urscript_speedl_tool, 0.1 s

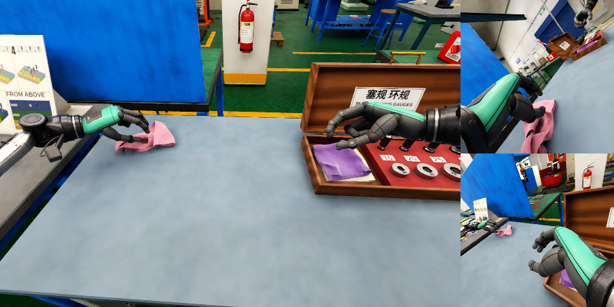R 222 274 330, -81 57 -11, -19 -8 98, 26, tips 15 26 124, 23 68 125, 6 67 125, -10 40 66, -22 39 59. L -265 367 466, 57 76 32, -67 65 -36, 24, tips 15 -27 124, 24 -66 125, 6 -66 125, -10 -40 66, -21 -39 59. Base. Head 4 36. Camera 444, -1 70 72, 100 1 0

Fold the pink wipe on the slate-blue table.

speedl(in_tool([0.025, -0.017, 0.031, -0.20, 0.24, 0.48]), a=5) # right
rq_move(184) # right
set_thumb([0.000, 0.000, 0.000]) # right
set_index([0.000, 0.000, 0.000]) # right
set_middle([0.000, 0.000, 0.000]) # right
set_ring([0.000, 0.000, 0.000]) # right
set_little([0.000, 0.000, 0.000]) # right
speedl(in_tool([-0.020, 0.013, 0.000, 0.09, 0.01, 0.05]), a=5) # left
rq_move(191) # left
set_thumb([0.000, 0.000, 0.000]) # left
set_index([0.000, 0.000, 0.000]) # left
set_middle([0.000, 0.000, 0.000]) # left
set_ring([0.000, 0.000, 0.000]) # left
set_little([0.000, 0.000, 0.000]) # left
set_base([0.000, 0.000, 0.00])
set_head([0.00, 0.00])
